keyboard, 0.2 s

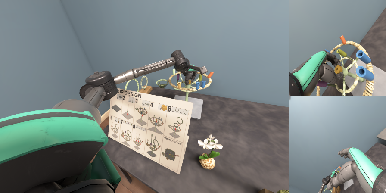R 432 -14 0, -58 -4 81, 81 5 58, 96, tips 15 -12 123, 21 106 124, 4 106 125, -13 107 122, -28 104 102. L 216 320 552, 3 97 25, -74 18 -65, 22, tips 17 -28 124, 24 -64 125, 6 -66 125, -10 -40 61, -21 -40 55. Base. Head 48 28. Camera 522, -9 57 81, 99 15 0

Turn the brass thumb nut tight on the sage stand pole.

L> a1 e16 x15 ring 0 0 -2
